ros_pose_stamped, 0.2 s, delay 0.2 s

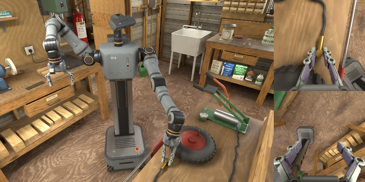R 402 -338 313, 0 0 -100, 0 -100 0, 106. L 758 205 32, 34 -22 -91, -55 -84 0, 22. Camera 1312 -6 814, -84 9 -53, 11 99 -1
right_pose: {position: {x: 0.4021, y: -0.3378, z: 0.3135}, orientation: {x: -1.000, y: 0.000, z: 0.001, w: 0.000}}
right_gripper: {position: 0.1059}
left_pose: {position: {x: 0.7578, y: 0.2050, z: 0.0324}, orientation: {x: 0.937, y: -0.280, z: 0.198, w: 0.059}}
left_gripper: {position: 0.0225}

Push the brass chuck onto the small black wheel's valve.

right_pose: {position: {x: 0.4020, y: -0.3378, z: 0.3134}, orientation: {x: -1.000, y: 0.000, z: 0.000, w: 0.000}}
right_gripper: {position: 0.1060}
left_pose: {position: {x: 0.7567, y: 0.2071, z: 0.0505}, orientation: {x: 0.939, y: -0.276, z: 0.198, w: 0.059}}
left_gripper: {position: 0.0000}
